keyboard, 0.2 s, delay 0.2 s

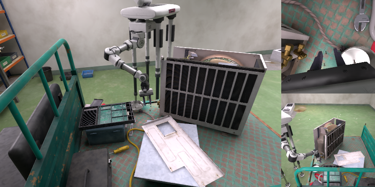R 31 800 1141, 12 95 -29, -98 6 -21, 36. Camera 891, -2 52 85, 100 4 0

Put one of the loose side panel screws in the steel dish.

> d6 f16 w4 q1 j1
